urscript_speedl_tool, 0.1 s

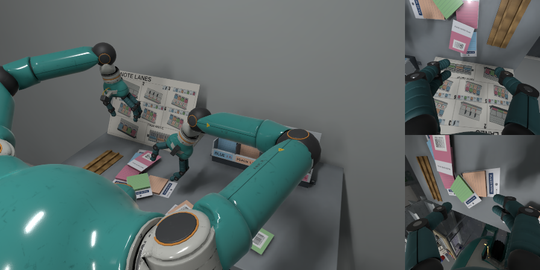R -131 581 710, -52 85 13, 76 53 -38, 76, tips 0 -47 145, 12 45 147, -12 45 147. L -288 474 881, 8 99 15, -95 3 32, 82, tips 0 50 145, 12 -48 147, -12 -49 147. Base. Camera 690, 0 54 84, 100 1 0

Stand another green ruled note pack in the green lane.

speedl(in_tool([-0.062, -0.137, 0.104, -1.17, -0.12, -1.31]), a=5) # right
rq_move(102) # right
set_thumb([0.000, 0.000, 0.000]) # right
set_index([0.000, 0.000, 0.000]) # right
set_middle([0.000, 0.000, 0.000]) # right
speedl(in_tool([0.000, 0.000, 0.000, 0.00, 0.00, 0.00]), a=5) # left
rq_move(89) # left
set_thumb([0.000, 0.000, 0.000]) # left
set_index([0.000, 0.000, 0.000]) # left
set_middle([0.000, 0.000, 0.000]) # left
set_base([0.000, 0.000, 0.00])
